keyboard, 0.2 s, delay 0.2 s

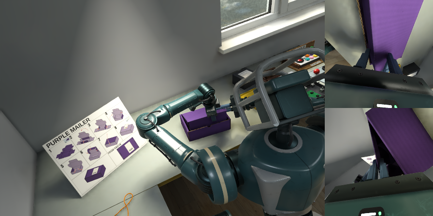R 149 788 920, -95 25 19, 17 92 -35, 7. L 112 780 882, 15 94 31, 2 -32 95, 49. Base. Camera 1698, -12 61 78, 98 19 0

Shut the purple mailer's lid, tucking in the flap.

R> d20 r4 s5 z15 L> r1 s2 z15
